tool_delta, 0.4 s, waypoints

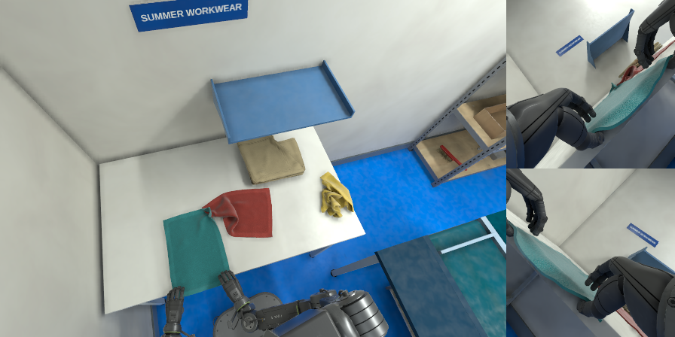R -60 1201 102, -40 71 58, -41 -70 58, 27, tips 13 19 104, 18 58 106, 3 58 105, -11 58 102, -24 60 92. L -224 1200 49, -1 71 71, 0 71 -71, 26, tips 13 -19 104, 17 -58 105, 4 -57 105, -10 -58 102, -23 -59 92. Base. Camera 1214, 5 88 47, 100 -6 0

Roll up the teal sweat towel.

R500507496500500500486t500506500i500490500m500492500r500492500l501491500 L499490499500500500487t500494500i500506500m500508500r500508500l500508500 B500500500
